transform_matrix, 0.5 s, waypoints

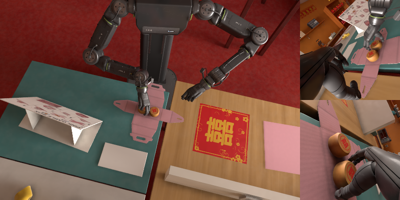R 451 -78 20, 22 -23 -95, 89 45 10, 67, tips 13 0 105, 20 79 105, 5 79 105, -8 34 55, -18 33 50. L 432 158 135, 17 -26 -95, -50 81 -31, 23, tips 13 -15 90, 14 -64 91, 5 -37 63, -8 -34 56, -18 -33 50. Base. Camera 1036 -88 1332, -44 3 -90, -2 100 5
right matrix: -0.406 0.886 0.222 0.451 0.863 0.452 -0.227 -0.078 -0.301 0.099 -0.948 0.020; gripper: 0.067; thumb: 0.013 0.000 0.105; index: 0.020 0.079 0.105; middle: 0.005 0.079 0.105; ring: -0.008 0.034 0.055; little: -0.018 0.033 0.050
left matrix: -0.847 -0.505 0.166 0.432 -0.531 0.805 -0.263 0.158 0.000 -0.311 -0.950 0.135; gripper: 0.023; thumb: 0.013 -0.015 0.090; index: 0.014 -0.064 0.091; middle: 0.005 -0.037 0.063; ring: -0.008 -0.034 0.056; little: -0.018 -0.033 0.050
base: 0.000 0.000 0.000

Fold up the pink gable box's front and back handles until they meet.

right matrix: -0.407 0.886 0.221 0.475 0.863 0.452 -0.226 -0.083 -0.300 0.099 -0.949 0.068; gripper: 0.068; thumb: 0.012 -0.001 0.105; middle: 0.005 0.080 0.105; ring: -0.008 0.034 0.056; little: -0.017 0.033 0.050
left matrix: -0.847 -0.505 0.165 0.432 -0.531 0.805 -0.263 0.158 0.000 -0.311 -0.951 0.135; gripper: 0.024; thumb: 0.013 -0.014 0.090; index: 0.013 -0.065 0.091; middle: 0.005 -0.037 0.062; little: -0.017 -0.033 0.049
